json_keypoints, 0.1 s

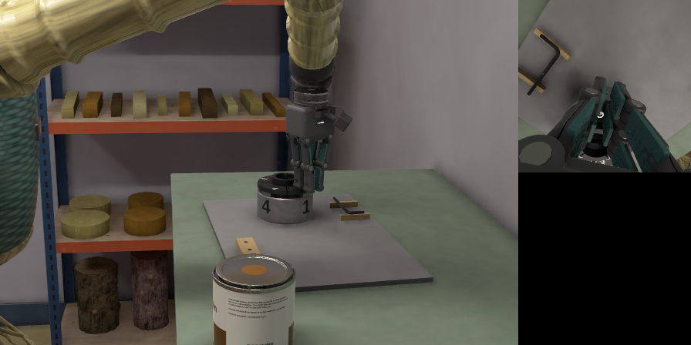R 685 25 95, 0 0 -100, -91 -41 0, 9. Base. Camera 300 -1291 517, 21 94 -29, 98 -21 2
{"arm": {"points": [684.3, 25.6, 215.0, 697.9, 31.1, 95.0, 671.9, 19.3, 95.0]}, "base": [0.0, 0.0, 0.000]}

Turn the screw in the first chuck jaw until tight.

{"arm": {"points": [684.3, 26.5, 215.5, 704.5, 35.4, 95.6, 665.2, 16.7, 95.5]}, "base": [-0.1, 0.0, 0.000]}
